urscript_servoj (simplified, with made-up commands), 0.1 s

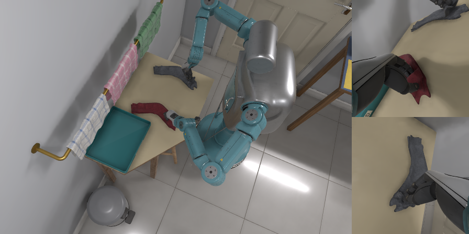R joints 102 36 -112 125 -104 75 -48, 367 -113 845, -40 35 -85, 64 -56 -53, 0, tips 15 40 125, 23 50 125, 4 50 125. L joints 67 62 -84 125 43 -45 34, 436 171 819, 3 -3 -100, -75 66 -4, 30, tips 15 -27 124, 21 -73 125, 4 -71 125. Torso joints 258. Base. Camera 464 761 2213, -3 -41 -91, -99 -14 10
right: servoj([1.7830, 0.6311, -1.9564, 2.1797, -1.8229, 1.3173, -0.8326])
right: rq_move(255)
right: set_thumb([0.015, 0.040, 0.125])
right: set_index([0.023, 0.050, 0.125])
right: set_middle([0.004, 0.050, 0.125])
left: servoj([1.1711, 1.0770, -1.4689, 2.1855, 0.7583, -0.7907, 0.5857])
left: rq_move(175)
left: set_thumb([0.015, -0.027, 0.124])
left: set_index([0.021, -0.073, 0.125])
left: set_middle([0.004, -0.071, 0.125])
set_torso([0.258])
set_base([0.000, 0.000, 0.0000])

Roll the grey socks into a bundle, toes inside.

right: servoj([1.7614, 0.6870, -1.9396, 2.1146, -1.7436, 1.2576, -0.9712])
right: rq_move(254)
right: set_thumb([0.017, 0.059, 0.118])
right: set_index([0.020, 0.038, 0.121])
right: set_middle([0.005, 0.045, 0.123])
left: rq_move(173)
left: set_thumb([0.015, -0.026, 0.124])
